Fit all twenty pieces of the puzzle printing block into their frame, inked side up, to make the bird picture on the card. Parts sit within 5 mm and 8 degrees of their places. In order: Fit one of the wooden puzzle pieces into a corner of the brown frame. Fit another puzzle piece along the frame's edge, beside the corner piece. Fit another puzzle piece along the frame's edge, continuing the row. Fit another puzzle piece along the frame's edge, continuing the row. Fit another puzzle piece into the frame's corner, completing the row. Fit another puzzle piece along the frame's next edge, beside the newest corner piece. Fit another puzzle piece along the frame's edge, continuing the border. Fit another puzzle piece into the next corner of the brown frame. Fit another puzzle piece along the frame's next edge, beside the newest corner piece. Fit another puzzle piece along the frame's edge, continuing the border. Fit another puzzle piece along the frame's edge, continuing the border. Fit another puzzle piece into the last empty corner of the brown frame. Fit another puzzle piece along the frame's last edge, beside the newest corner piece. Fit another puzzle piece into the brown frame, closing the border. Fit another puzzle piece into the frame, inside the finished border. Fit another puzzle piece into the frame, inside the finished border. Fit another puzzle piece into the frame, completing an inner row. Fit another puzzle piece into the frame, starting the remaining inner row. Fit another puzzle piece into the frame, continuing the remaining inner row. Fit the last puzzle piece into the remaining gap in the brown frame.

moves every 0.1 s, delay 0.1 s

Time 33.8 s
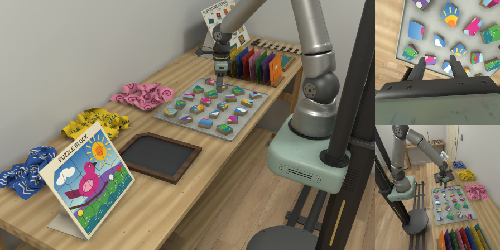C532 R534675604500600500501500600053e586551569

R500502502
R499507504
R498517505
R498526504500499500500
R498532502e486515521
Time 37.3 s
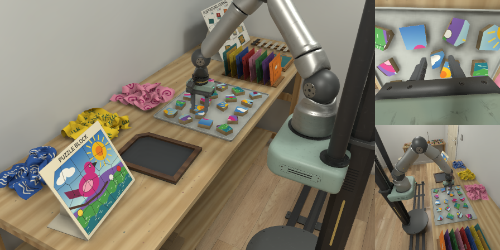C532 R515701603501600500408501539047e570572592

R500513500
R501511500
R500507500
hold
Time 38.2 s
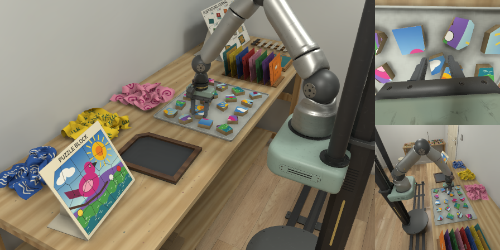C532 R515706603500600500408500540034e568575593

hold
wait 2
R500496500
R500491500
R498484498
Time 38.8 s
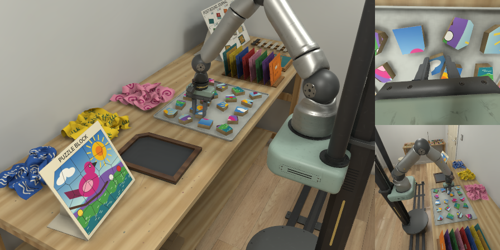C532 R515704603500600500408500540034e569574593

R494479495500501500500
R483481487500503500500
R470488477500506500500
R458495468500508499500
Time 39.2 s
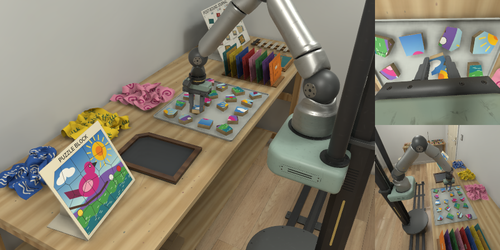C532 R507697597500600500411500545034e567571588

R452499463500510500500
R449500461500510500500
R449500460500510500500
R449500460500510501500
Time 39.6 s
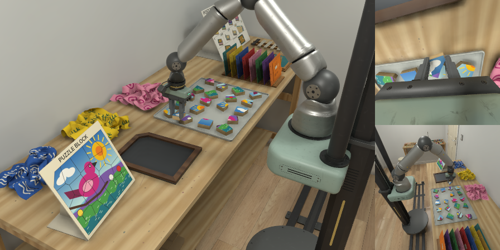C532 R485696580501600500418500558034e552576579

R449500460500510501500
R451501462500510500500
R455503465500509500500
R466506474500507501500
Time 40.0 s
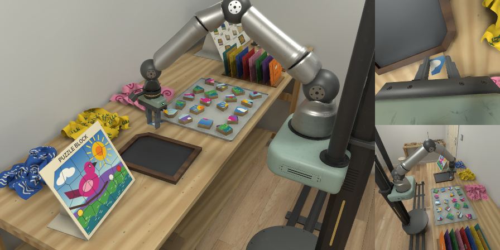C532 R464697563501600500428501569034e538586568

R479508484500504501500
R490506493500502500500
R497503498
R500501500
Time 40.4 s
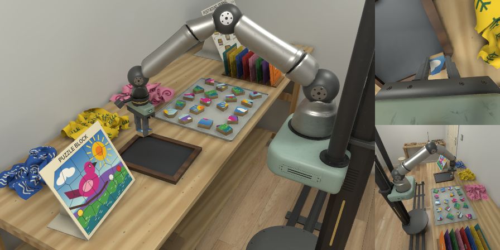C532 R458699558500600500431500572034e533591565

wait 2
R500500500
R500502500
R500504500
R499505500
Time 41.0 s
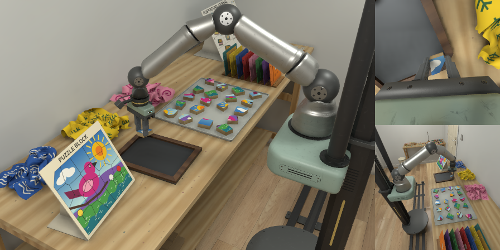C532 R458700558500600500431500572034e533591565

R500505499
R500506499
R500506500
R500506501
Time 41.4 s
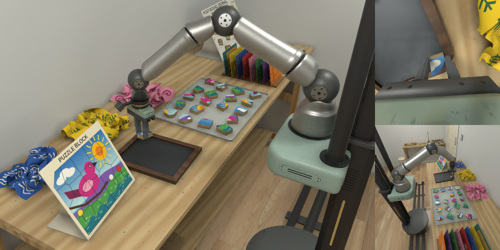C532 R458703558500600500431500572034e532593565

R500505501
R500505501
R500505502
R500504501
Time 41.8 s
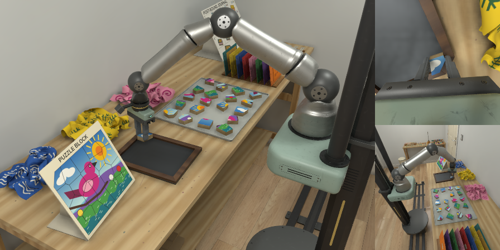C532 R458705559500600500431500572034e532594565

hold
R500500500
hold
R500500500500500500533
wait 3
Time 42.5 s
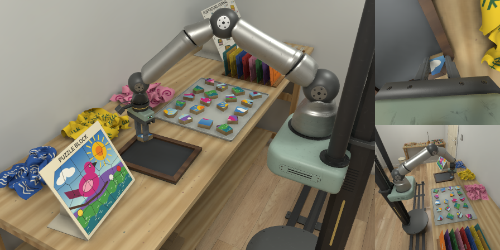C532 R458706559500600500431500572045e531594565

hold
hold
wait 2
R500496500
R500492500
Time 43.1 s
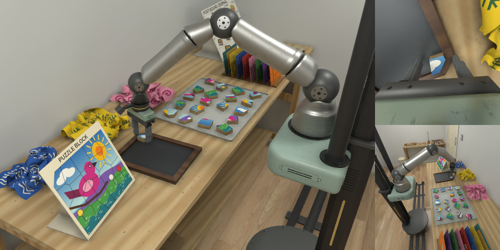C532 R458705559500600500431500572067e532594565

R502485501e507491504
R506480503
R517483510500499500500
R530489517
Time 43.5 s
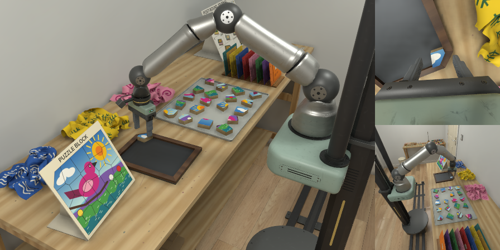C532 R462698561500600500430500572067e536588567

R542495523
R549498526500499500500
R552500528
R552500528500499500500
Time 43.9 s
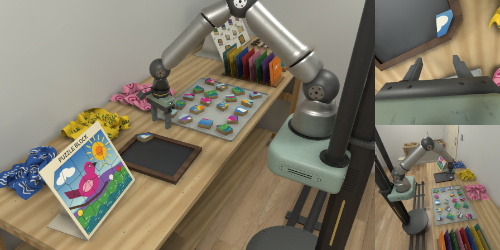C532 R482697572500600500430499571067e549576573

R551500528
R551500528500499499500
R552500528
R552500528500499500500
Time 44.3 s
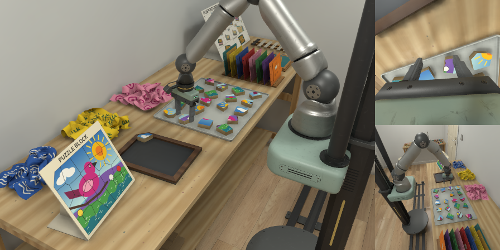C532 R505697585500600500429500570067e562568579

R552500528500498500500
R551500528
R551500528
R551500528500499499500
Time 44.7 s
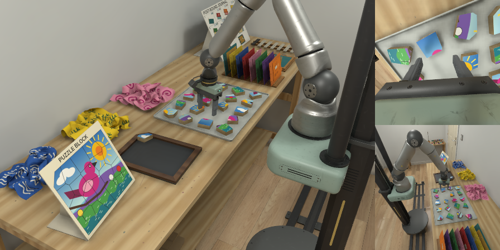C532 R528697598499600500427499569067e577562584

R552500528
R551500528500499500500
R550501527500499500500
R546502525
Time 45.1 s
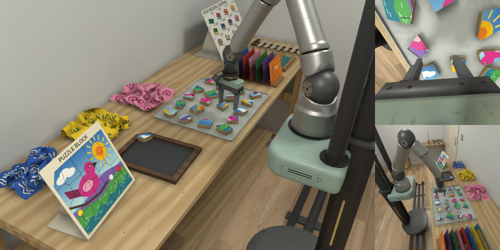C532 R550697610499600500426499567067e591560588

R534504519500499499500
R521506511
R510505505
R503503502
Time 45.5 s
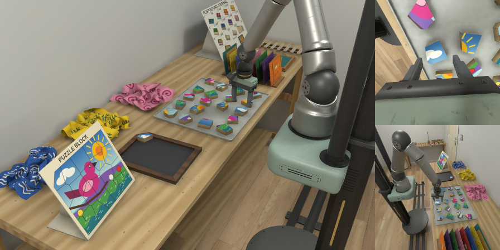C532 R561699616500600500426500567067e597561591

hold
hold
hold
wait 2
R500504500
